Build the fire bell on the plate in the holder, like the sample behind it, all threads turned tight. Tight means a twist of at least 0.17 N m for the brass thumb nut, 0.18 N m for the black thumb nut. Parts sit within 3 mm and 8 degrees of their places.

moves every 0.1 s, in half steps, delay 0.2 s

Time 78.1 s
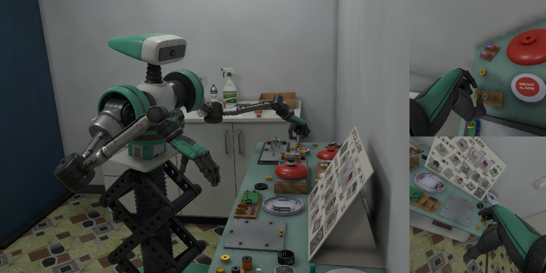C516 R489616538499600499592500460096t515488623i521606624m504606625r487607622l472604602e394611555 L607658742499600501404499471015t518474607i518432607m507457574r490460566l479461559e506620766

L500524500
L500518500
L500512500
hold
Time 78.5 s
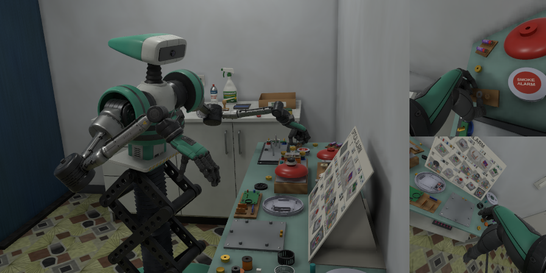C516 R489616538499600499592500460096t515488623i521606624m504606625r487607622l472604602e394611555 L607664742499600501404499471015t518474607i518432607m507457574r490460566l479461559e505622765

Lt499501500i499499500
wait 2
L500502500
L499500502t500498501i500502501
Lt500496501i500504501
hold
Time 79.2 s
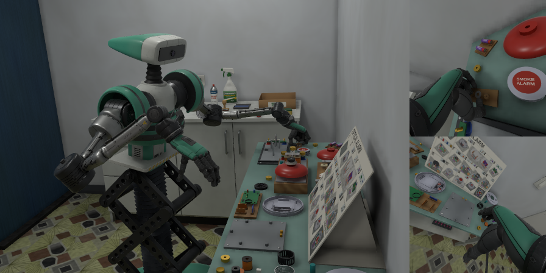C516 R489616538499600499592500460096t515488623i521606624m504606625r487607622l472604602e394611555 L608664741499600501404499471016t517475606i517432607m507457574r490460566l479461559e505622765

Lt501496500i501505500
L498502499i501505500
Li500505500
Lt500498500i500505500
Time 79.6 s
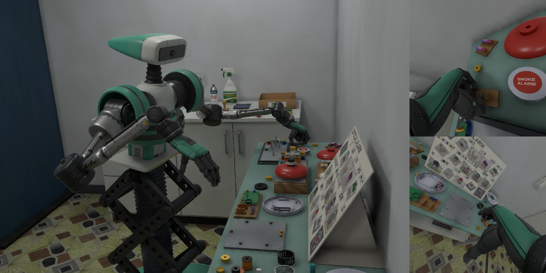C516 R489616538499600499592500460096t515488623i521606624m504606625r487607622l472604602e394611555 L608664742499600501404499471008t518470607i518437607m507457574r490460566l479461559e505622765

Lt500498500i501504501
Lt500497500i501504501
Lt500500499i500501499
Lt500497498i500503498m500500498r500500498l500500498
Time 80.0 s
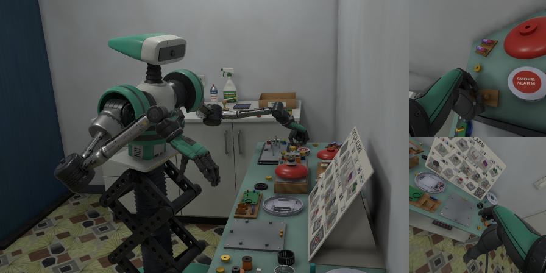C516 R489616538499600499592500460096t515488623i521606624m504606625r487607622l472604602e394611555 L607664742499600501404499471005t518469607i519441608m507457574r490460566l479461559e505622765

Lm500500497r500500497
Lt500496498i500504498m500500497l500500497
Lm500500497r500500497
Li501505498m500500497r500500497l501499498
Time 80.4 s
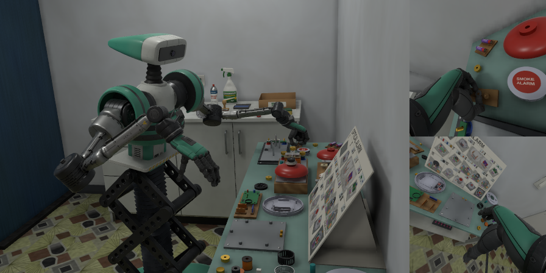C516 R489616538499600499592500460096t515488623i521606624m504606625r487607622l472604602e394611555 L607664741499600501404499471004t518468607i518441608m507456571r490460564l479461558e505622765

Lm500500497l501499498
Lm500500497r500500497l500499498
hold
Lm500500497r500499498l500500498
hold
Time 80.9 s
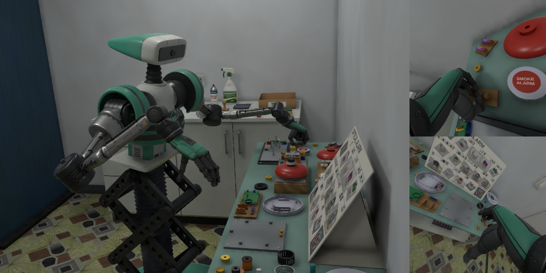C516 R489616538499600499592500460096t515488623i521606624m504606625r487607622l472604602e394611555 L607664741499600501404499471004t518468606i518441608m507456567r490460559l479460554e505622765

hold
L499480502m500499499r500499499l500499499
L496460502
L488452507500490500500
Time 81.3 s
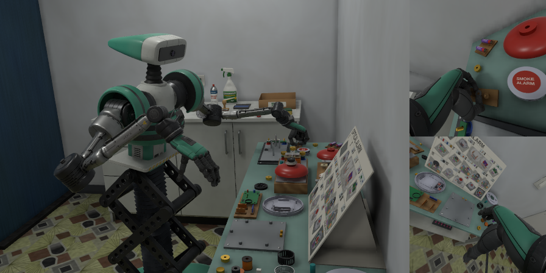C516 R489616538499600499592500460096t515488623i521606624m504606625r487607622l472604602e394611555 L607663741499600501404499471004t518468606i518440608m507456564r490459558l479459553e505622765

L478462512500478500500
L467470517500470500500
L462476521500466500500
L460480521500464500500e484504506
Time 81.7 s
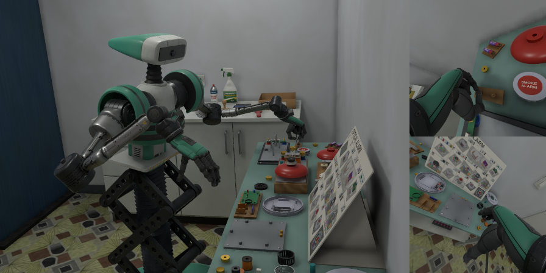C516 R489616538499600499592500460096t515488623i521606624m504606625r487607622l472604602e394611555 L603655744499600501409500459005t518468606i518440608m507455564r490458558l478459552e503621766

L460480521500464500500
L459482518502464501500
L462486518501466503500
L471502514501476503500
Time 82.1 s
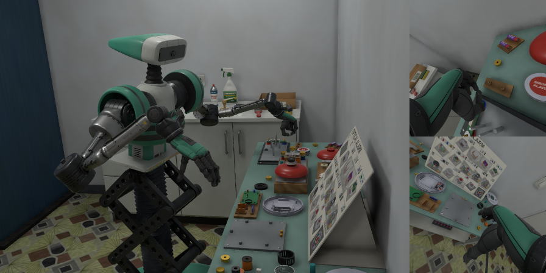C516 R489616538499600499592500460096t515488623i521606624m504606625r487607622l472604602e394611555 L595651748500600501422500438005t518468606i518440608m507455564r490458558l478459552e500623767

L484516509500486500500
L492516504
L497508501
L500500500502500501500
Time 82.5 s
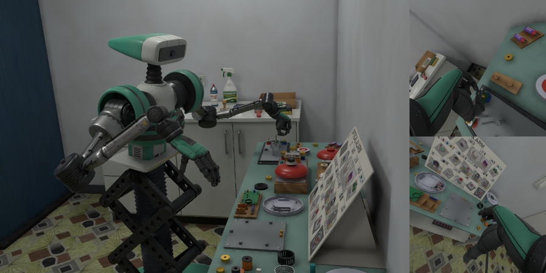C516 R489616538499600499592500460096t515488623i521606624m504606625r487607622l472604602e394611555 L591652749499600500430500429005t518468606i518440608m507455564r490458558l478459552e498624766

hold
hold
L500508500499500502500
L500514500
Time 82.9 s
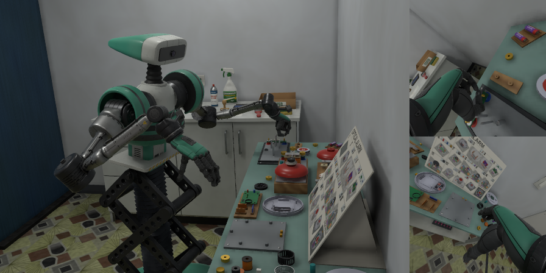C516 R489616538499600499592500460096t515488623i521606624m504606625r487607622l472604602e394611555 L591653750499600501430500429005t518468606i518440608m507455564r490458558l478459552e498624766

L500516500
L500512500
L500510500
L500510500
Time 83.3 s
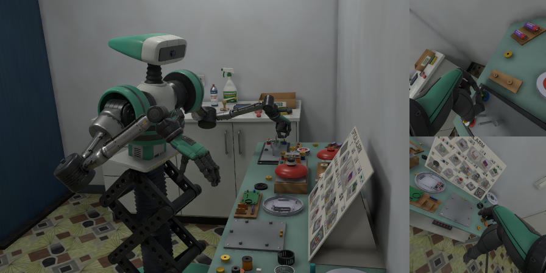C516 R489616538499600499592500460096t515488623i521606624m504606625r487607622l472604602e394611555 L591655750498600501430499429005t518468606i518440608m507455564r490458558l478459552e498625766

L500508500
hold
hold
hold
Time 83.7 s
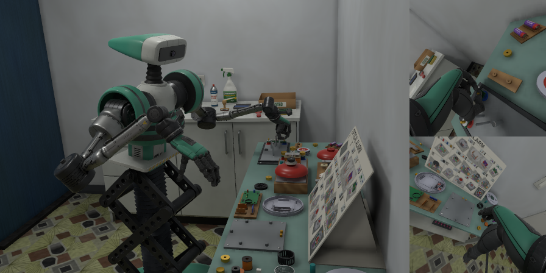C516 R489616538499600499592500460096t515488623i521606624m504606625r487607622l472604602e394611555 L591657750498600501430499429005t518468606i518440608m507455564r490458558l478459552e497625766

L500506500
L500512500t500498499
L500512500
L500508500i500504498
Lt500499499i500501499
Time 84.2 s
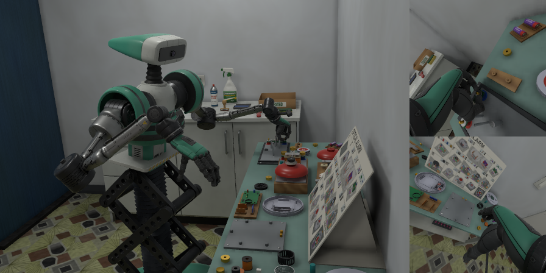C516 R489616538499600499592500460096t515488623i521606624m504606625r487607622l472604602e394611555 L591659750498600501430499429005t518468607i518441608m507455564r490458558l478459552e497626766

L499502502t500500499i500499500
Lt500502500i500498500
Lt500503500i500497500
Lt500503500i500497500
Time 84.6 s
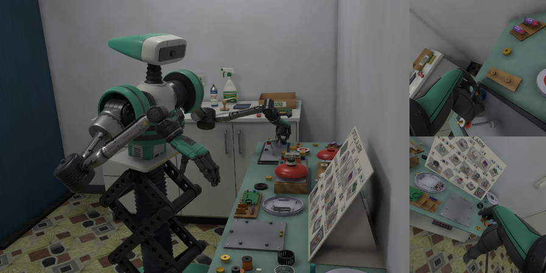C516 R489616538499600499592500460096t515488623i521606624m504606625r487607622l472604602e394611555 L591659750498600501430499429005t518468606i518440608m507455564r490458558l478459552e497626765

Lt500503500i499495501
Li499495501
hold
Li500497500m500500502r500501502l500501501
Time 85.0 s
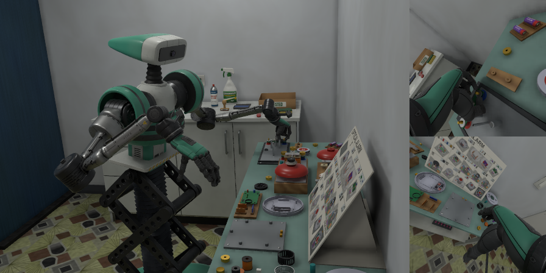C516 R489616538499600499592500460096t515488623i521606624m504606625r487607622l472604602e394611555 L591659750498600501430499429012t518472606i518436608m507455564r490458558l478459552e496626765

Li500500499m500501505l500500503
Lm500500506l500500503
Li500501500m500501505r500500502
Ll500500501
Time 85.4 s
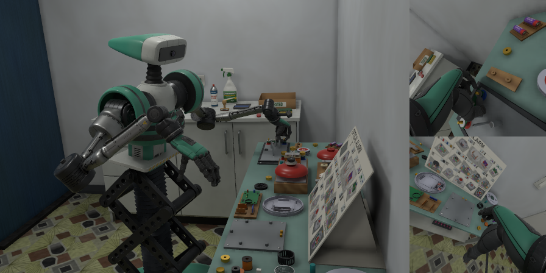C516 R489616538499600499592500460096t515488623i521606624m504606625r487607622l472604602e394611555 L591659750498600501430499429013t518472606i517433608m507456567r490459559l478459554e496626765

Lr500500502
Lr500500502l500501501
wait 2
Rr500499500 Ll501501501
Ri501500500m501500500r500480501l501492504
Ri502500500m502500500r501448487l503463506
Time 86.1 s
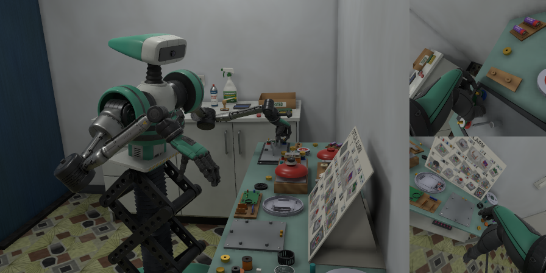C516 R489616538499600499592500460096t515488623i521606624m504606625r487607622l472604602e394611555 L591659750498600501430499429012t518472606i517434608m507457571r490459563l478460556e496626765

Ri502500500r502437457l507439486
Rr502458447l506447460
Rr502486461l505473456
Rr501499487l501496474
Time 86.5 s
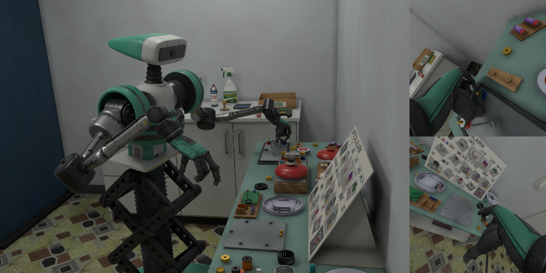C516 R489616538499600499592500460096t515488623i523606624m506606625r489541583l478543590e394611555 L591659750498600501430499429012t518472606i517434608m507457571r490459563l479461557e496626765

Rr500500498l500500491
R501502498t500502501i501494501m500497500r500500497l500501494 L501494498
R506510487500496500500t500508501i501489501m500492500l500500496 L499472494e506490506
R510520473500490500500t500511501i500486501m500488500 L496446488498506499500m500500501r500500501l500500501e511484509
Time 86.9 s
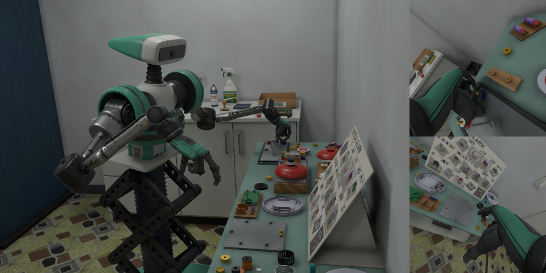C516 R489616538499600499592500460096t515488623i523604625m506606625r490540569l479539562e394611555 L591659750498600501430499428012t518472606i517434608m507457571r490459563l479461557e497626765

R513526466500488500500t500512501i500488500m500488500 L489432462498528499500m499500502r500500502l500500502
R513528466500488500500t500512500i500489500m500488500 L481432435500552500500m499500503
R515526467500488500500t500512500i500489500m500488500 L475436418500566500500r500500502
R515528467500488500500t500512500i500488500m500488500 L474438413500570500500l500500501
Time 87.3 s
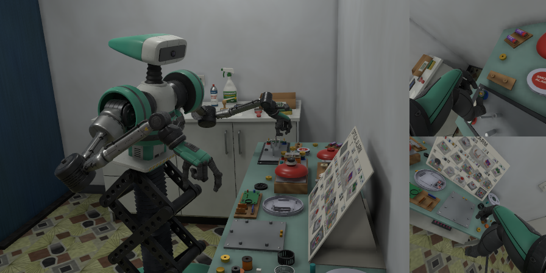C516 R491621533499600499594501467072t515502625i524587626m506591625r490540566l479539560e395610555 L589647742499600500418499442012t518472606i517434608m506457573r490459564l479461559e497623768

R515528467500488500500t500512500i500488500m500488500 L475440411500570500500r500501501
R513526466500488500500t500511500i500489500m501488500 L475438411500570500500e514480507
R515526467499488497500t500510500i500494500m501490500 L473440410500570500500e522476507
R515526467499488497500t500504500i500497500m500495500 L473438410497570501500e530472506
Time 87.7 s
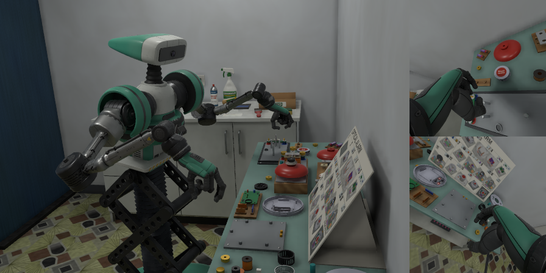C516 R494626527499600499597501474046t515515625i524574626m506578625r490540566l479539560e396610554 L585637727499600501402499481012t518472606i518434608m506457574r491460566l478461559e497621769

R515528467500488500500t500503500m500497500 L473440410497570501500
R515526467500488500500i500498500 L477438412497568501500
R515528467500488500500t500508498i499495499m500495499r500501498l500500498 L480446422500562500500
R515528467500488500500t500502500i500499500m500499500r500501500l501500500 L482456437499550502500
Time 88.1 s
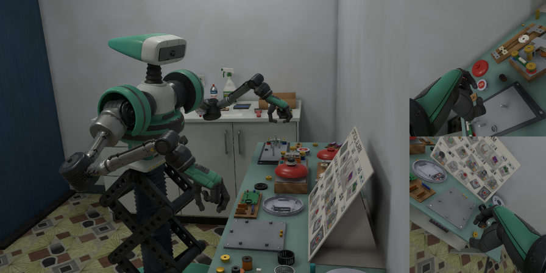C516 R497632519499600500599501484032t515522625i524569626m506570625r490540566l479539560e401609552 L579623706499600501406499535012t518472606i518434608m506457574r490460566l478461559e506613770

R513526466498488499500i500502500m500501500l501500500 L488474463497530501500
R514526468498488499500r500500501l500500501
R514526468500488500500m500501500 L501498498
R515526467500488500500
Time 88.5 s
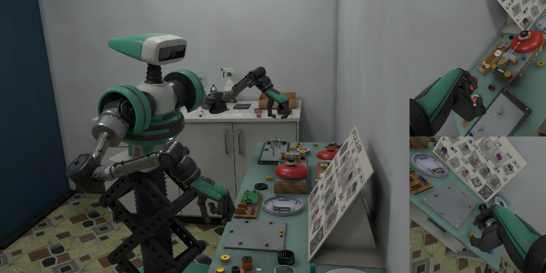C516 R500637513499600500600501492029t515525624i524569625m506569625r490541566l479539559e405610551 L576617698500600501417499556012t518472606i518434608m506457574r490460566l478461559e511608770

R515528467500490500500 L500500500
R514530468500490500500
R509532475498492499500
R506536484498494499500
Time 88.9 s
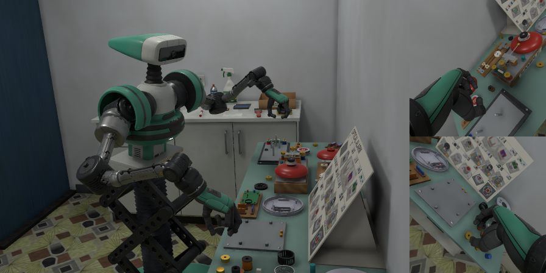C516 R503644505499600500600501501030t515524625i524570625m507569625r490541566l479539560e414613550 L576617698499600500417499556012t518472606i518434608m506457574r490460566l478461559e511608770

R502526494
hold
hold
hold
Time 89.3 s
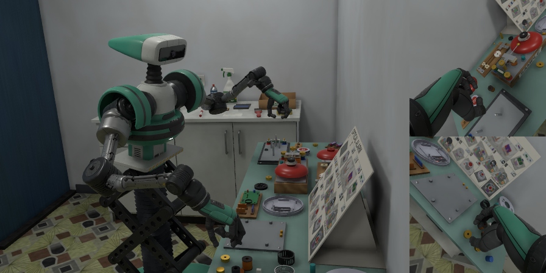C516 R504649503499600500600501504031t515524625i524570625m507569625r490541566l479539560e417614551 L576617698499600500417499556012t518472606i518434608m506457574r490460566l478461559e511608770

hold
R498518499
R497536501
R497548501
R498542499
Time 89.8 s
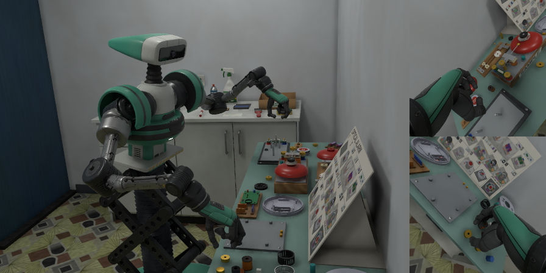C516 R504651503499600500600501503031t515524625i524570625m507569625r490541566l479539560e416614551 L576617698499600500417499556012t518472606i518434608m506457574r490460566l478461559e511608770

R500534500
R499524502
R499512502
hold
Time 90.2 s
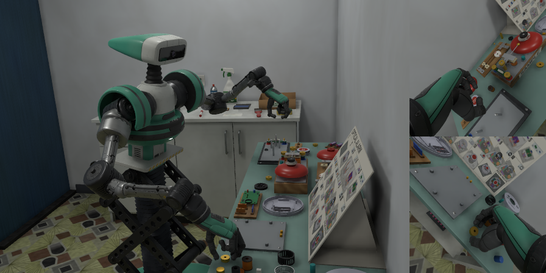C516 R504660503499600500600501503031t515524625i524570625m507569625r490541566l479539560e416618553 L576617698499600500417499556012t518472606i518434608m506457574r490460566l478461559e511608770

hold
Rt500506500i500494500m500495500
Rt500512500i500489500m500489500
Rt500504500i500498500m500499500
Rt500507498i500497499m500498499r500500498l500501498
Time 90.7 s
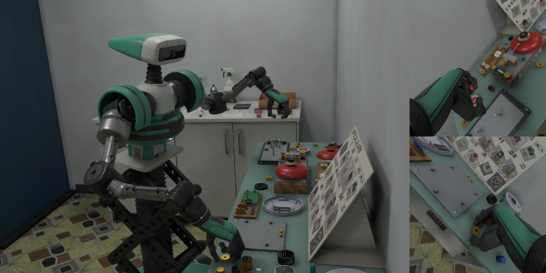C516 R504660503499600500600501503025t515527625i524567626m507567625r490541566l479539560e416618553 L576617698499600500417499556012t518472606i518434608m506457574r490460566l478461559e511608770

Rt501511496i499496498m499497498r500500497l501500497
Rl501501497
Rt501510497i499493498m500494498r500500497l501501497
Rt501509498m500495498r500500497
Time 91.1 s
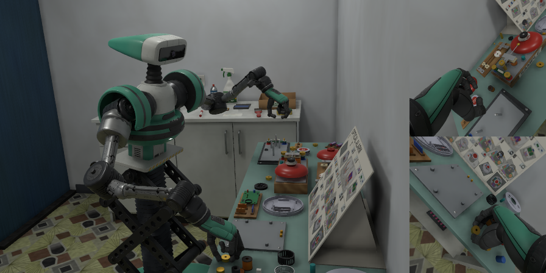C516 R504660503499600500600501503017t515532624i524565625m506564625r490541564l479539557e416618553 L576617698499600500417499556012t518472606i518434608m506457574r490460566l478461559e511608770

Rl500500498
Rr500500497l500500498
hold
Rm500496499r500500497l500501498
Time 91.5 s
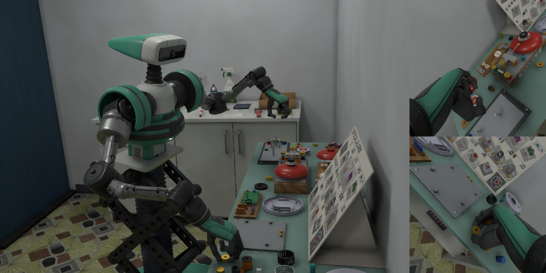C516 R504660503499600500600501503017t515531624i524564625m506563625r490540561l479540555e416618553 L576617698499600500417499556012t518472606i518434608m506457574r490460566l478461559e511608770

hold
hold
R501470503r499501498l500501498
R503444507
R506432521500492500500
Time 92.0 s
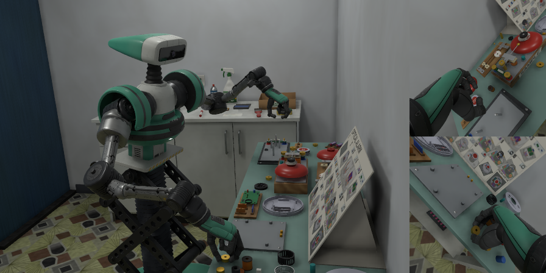C516 R504660504499600500600501503017t515531624i524564625m506563625r491540558l479541552e416617553 L576617698499600500417499556012t518472606i518434608m506457574r490460566l478461559e511608770

R511442538502482501500r500502499
R516456556502472501500
R521470567500466500500
R524482576500462500500
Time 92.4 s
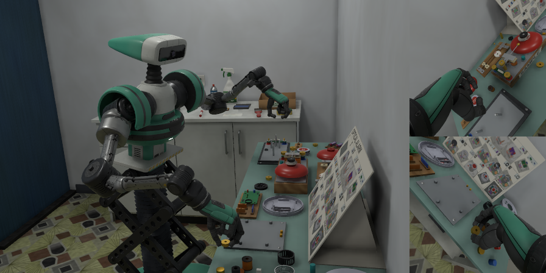C516 R505649507499600500600501509017t515531624i524564625m506563625r490542556l478542551e416615551 L576617698499600500417499556012t518472606i518434608m506457574r490460566l478461559e511608770

R525482579500460500500
R523484580502460501500
R523484580503462499500
R523484580503462499500
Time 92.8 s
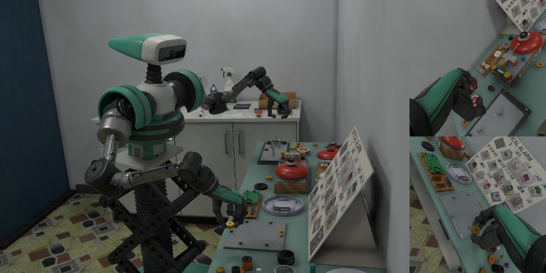C516 R510643524499600499593501537017t515531624i524564625m506563625r490543556l478542551e420616552 L576617698499600500417499556012t518472606i518434608m506457574r490460566l478461559e511608770

R523482580500462500500
R523482580500462500500
R525484579500462500500
R525484579502462501500
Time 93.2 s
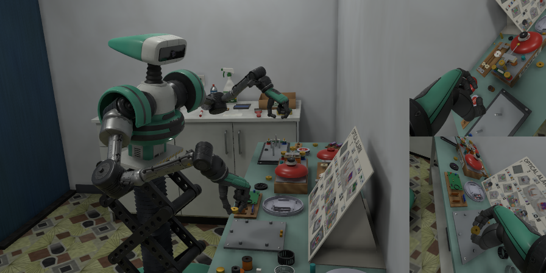C516 R515640540499600499579501561017t515531624i524564625m506563625r490543556l478542551e425617552 L576617698499600500417499556012t518472606i518434608m506457574r490460566l478461559e511608770

R523484580502462501500
R523482580500462500500
R523482580500460500500
R525484579500462500500
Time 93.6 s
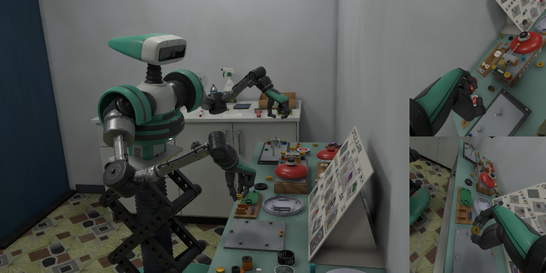C516 R519637557499600500560501580017t515531624i524564625m506563625r490543556l478542551e435618554 L576617698499600500417499556012t518472606i518434608m506457574r490460566l478461559e511608770

R525484579503462499500
R525484579503462499500
R523482580500462500500e554484512
R523482580500462500500e552474508
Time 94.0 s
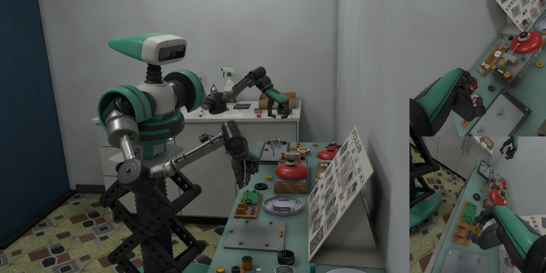C516 R524634573499600500536501593017t515531624i524564625m506563625r490543556l478542551e446618558 L576617698499600500417499556012t518472606i518434608m506457574r490460566l478461559e511608770

R523482580500462500500e552470508
R523484580502462501500e556470513
R523484580502462501500e558468517
R525484579502462501500e559466523
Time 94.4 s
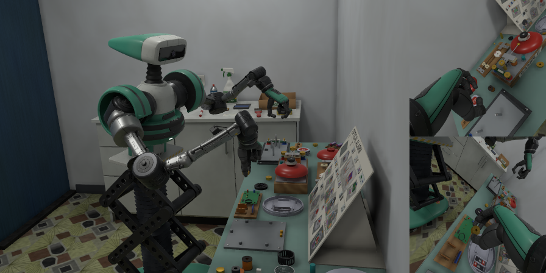C516 R529630590499600499509501600017t515531624i524564625m506563625r490543556l478542551e457612560 L576617698499600500417499556012t518472606i518434608m506457574r490460566l478461559e511608770

R523484578501462498500e557464526
R522484575501464498500e556462528
R519484565500468500500e549464528
R511492541500480500500e531478518
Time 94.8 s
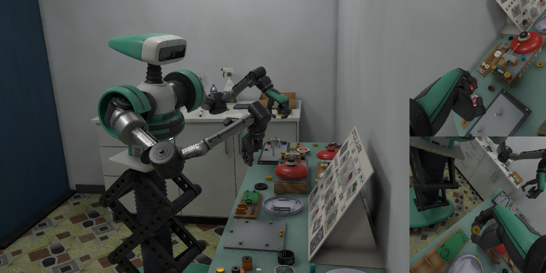C516 R534627606499600499482500598017t515531624i524564625m506563625r490543556l478542551e469605565 L576617698499600500417499556012t518472606i518434608m506457574r490460566l478461559e511608770

R504496515
R500500500
hold
hold
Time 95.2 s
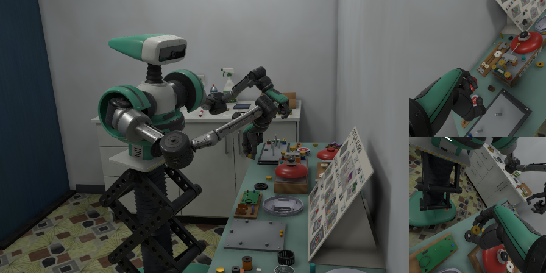C516 R536626613499600499470501595017t515531624i524564625m506563625r490543556l478542551e473602568 L577617698499600500417499556012t518472606i518434608m506457574r490460566l478461559e511608770

hold
B500502501
B498509503
B496519507
